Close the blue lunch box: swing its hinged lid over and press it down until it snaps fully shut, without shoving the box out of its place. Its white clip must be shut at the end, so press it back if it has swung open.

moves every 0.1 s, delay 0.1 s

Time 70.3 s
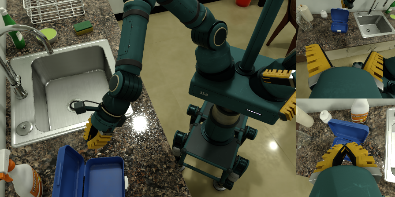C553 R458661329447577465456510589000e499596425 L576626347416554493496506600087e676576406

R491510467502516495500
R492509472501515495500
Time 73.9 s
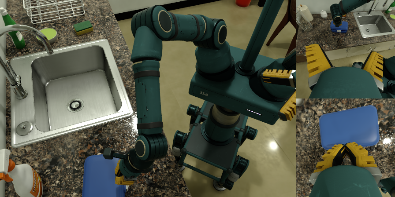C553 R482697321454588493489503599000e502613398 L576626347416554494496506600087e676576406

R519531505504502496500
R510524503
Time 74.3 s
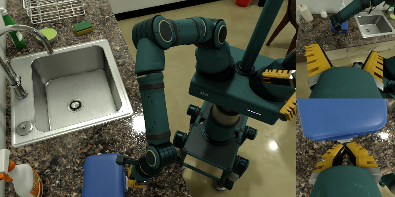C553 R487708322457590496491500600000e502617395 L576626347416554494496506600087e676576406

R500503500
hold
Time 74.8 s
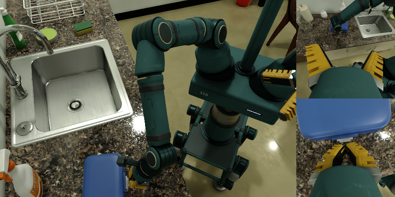C553 R487709322457590496491500600000e502618394 L576626347416554494496506600087e676576406

hold
R497501500
R494503500
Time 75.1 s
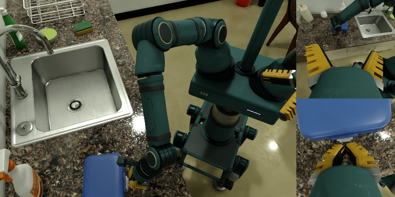C553 R487708322457590496491500600000e502618394 L576626347416554494496506600087e676576406

R494505500500500499500
R495507500
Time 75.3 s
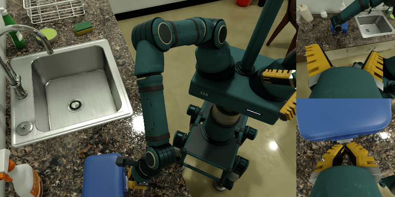C553 R486709322458590496491500600000e501619394 L576626347416554494496506600087e676576406

R498507500500500500500
R499505500
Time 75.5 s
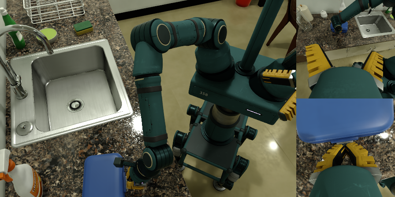C553 R485711322458591496491500600000e501620394 L576626347416554494496506600087e676576406

R500504500
R501504500
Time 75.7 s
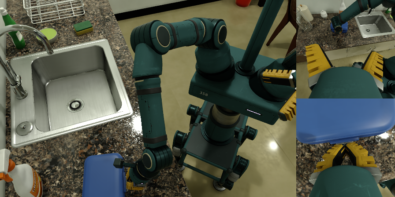C553 R485712322458591496491500600000e501620394 L576626347416554494496506600087e676576406

R502505500
R503505501
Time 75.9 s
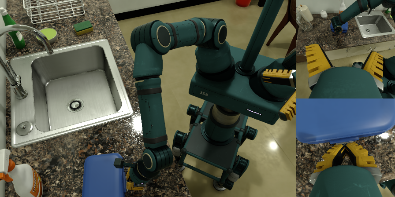C553 R485712322458591496491500600000e501620393 L576626348416554493496506600087e676576406

R502504501
hold
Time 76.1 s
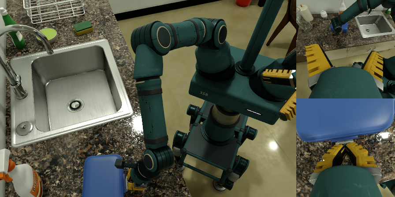C553 R486713322458591496491500600000e501620393 L576626347416554494496506600087e676576406

R500500500
hold
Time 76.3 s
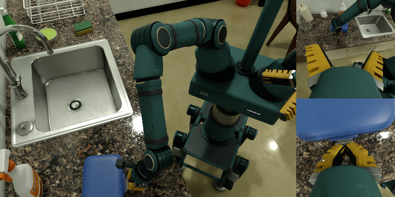C553 R486713323458591496491500600000e501621393 L576626348416554494496506600087e676576406

R500498499
R498489499
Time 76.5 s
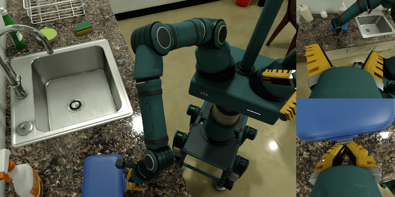C553 R486713322458591496491500600000e501621393 L576626347416554494496506600087e676576406

R494480499e497492508
R485476499e494493510
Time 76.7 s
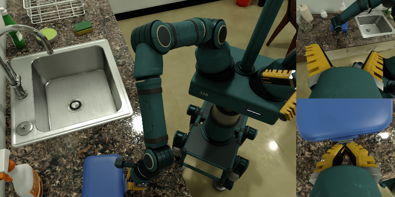C553 R485709322458591496491500600000e500619395 L576626347416554494496506600087e676576406

R475479499
R470489497
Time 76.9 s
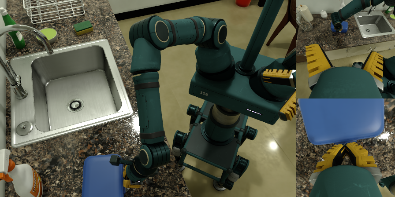C553 R481705322458591496491500600000e500618396 L576626348416554494496506600087e676576406

R470499497
R480507498
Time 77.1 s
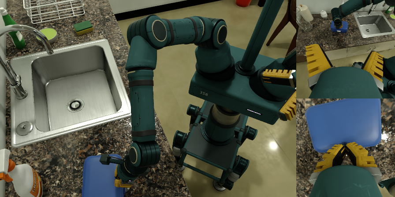C553 R475703321458591496491500600000e498618397 L576626347416554494496506600087e676576406

R489509499
R497507499
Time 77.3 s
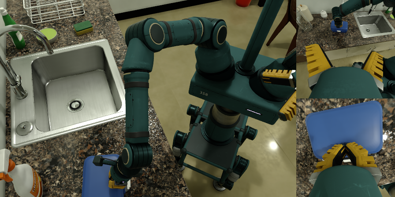C553 R470705321458591497491500600000e496621397 L576626347416554494496506600087e676576406

R500503500
R504498501
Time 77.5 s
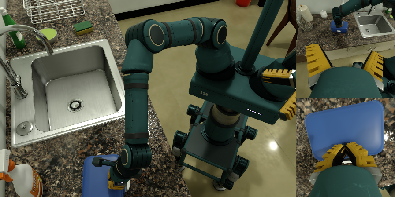C553 R470705321458591496491500600000e496622397 L576626348416554493496506600087e676576406

R511492501
R527492502
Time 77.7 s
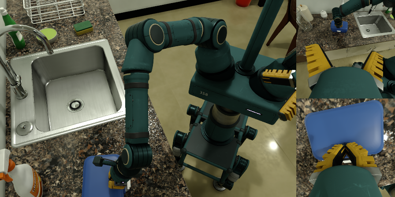C553 R471705321458591496491500600000e497621397 L576626347416554494496506600087e676576406

R541499504
R541512504
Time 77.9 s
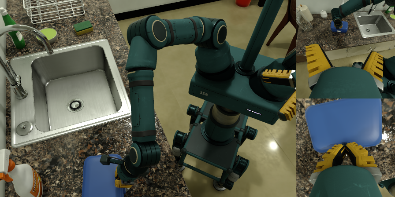C553 R481704322458591496491500600000e500617397 L576626348416554494496506600087e676576406

R534523503
R522532502
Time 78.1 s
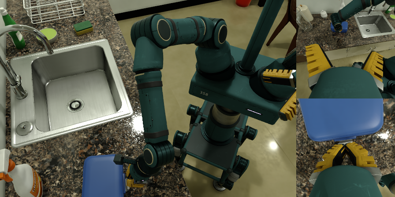C553 R489708323458591496491500600000e502617394 L576626347416554494496506600087e676576406

R510534501
R499527500
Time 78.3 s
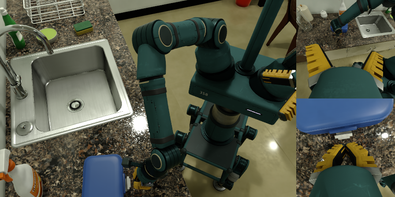C553 R492716323458591497491500600000e502621391 L576626347416554494496506600087e676576406

R491516499
R489503499
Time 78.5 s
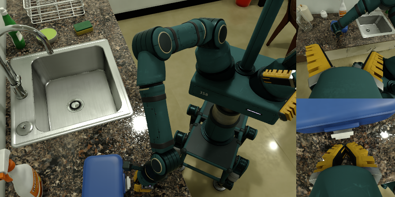C553 R490719323458591497491500600000e502623391 L576626347416554493496506600087e676576406

R490492499
R491486499
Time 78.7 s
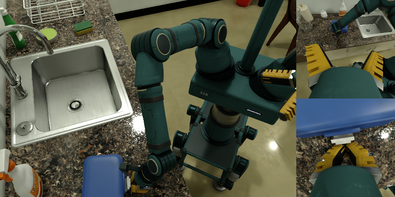C553 R487718322458591496491500600000e501623391 L576626347416554494496506600087e676576406

R492487499
R495492500
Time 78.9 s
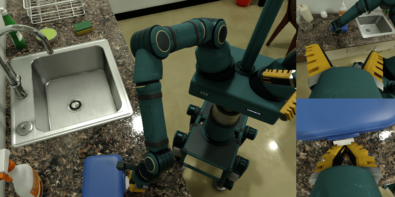C553 R486716322458591496491500600000e500622392 L576626347416554494496506600087e676576406

hold
hold
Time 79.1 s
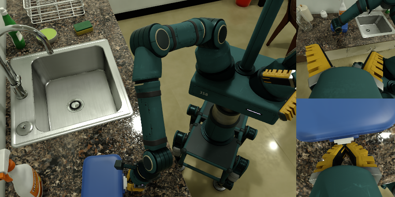C553 R485715322458591496491500600000e500622393 L576626347416554494496506600087e676576406

hold
R504487500500500500540
R509472501500500500540
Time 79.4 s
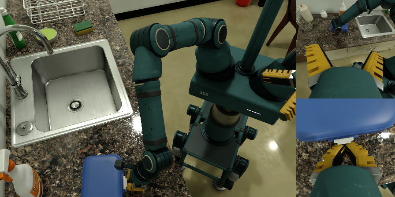C553 R485714322458591497491500600000e500620393 L576626347416554494496506600087e676576406

R512458501500500500540
R513453501500500500540
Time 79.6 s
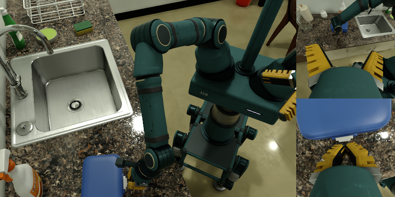C553 R488707323458591496491500600000e502615396 L576626347416554494496506600087e676576406

R513450500500500500540
R512454501500500500540e506479514
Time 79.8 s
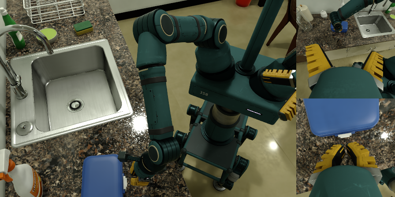C553 R491696323458591496491500600028e504609399 L576626347416554494496506600087e676576406

R509464501500500500540
R506477501501500500530
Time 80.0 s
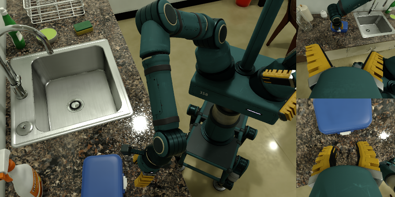C553 R493688323458591495491501600056e505607401 L576626347416554494496506600087e676576406

R503489500
R501497499
